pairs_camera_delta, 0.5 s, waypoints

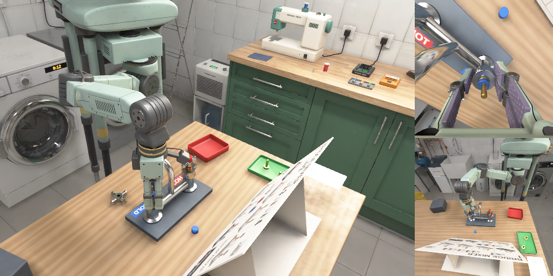R -136 149 814, -7 83 56, 9 56 -82, 38. Base. Camera 681, 6 -82 -56

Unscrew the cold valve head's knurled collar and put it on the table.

position x=-5 y=-2 z=+4 rotation rx=+3.8 ry=-51.3 rz=-34.1 grip=-5 | base forward=+0 left=+0 turn_left=+0.0
